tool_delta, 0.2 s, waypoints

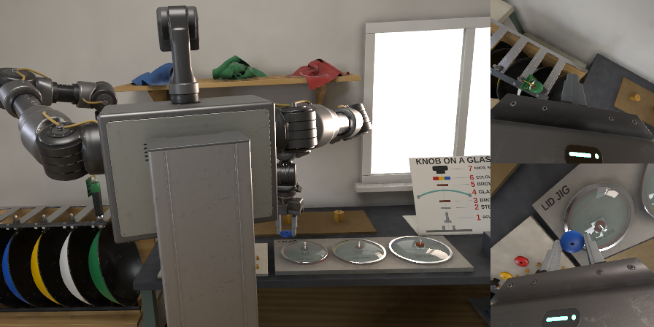R 114 603 1319, 0 100 0, 92 0 -38, 42. L -473 329 1421, -18 71 68, 97 0 25, 0. Base. Camera 1497, -1 26 97, 100 5 0

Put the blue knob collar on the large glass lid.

R531599500500500500497 L499499500499499500501 B500500500
